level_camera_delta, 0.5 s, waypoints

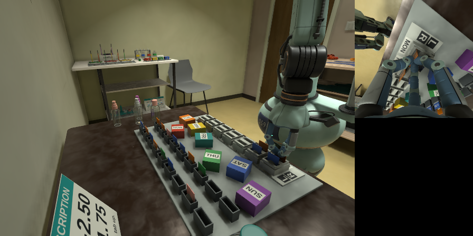R 294 307 443, 0 100 0, -90 0 -43, 0, tips 0 -8 147, 6 5 146, -6 5 146. Base. Camera 376, -1 40 92, 100 3 0

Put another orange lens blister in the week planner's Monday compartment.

R501499500500500500508t500495500i504502500m496502500 B500500500
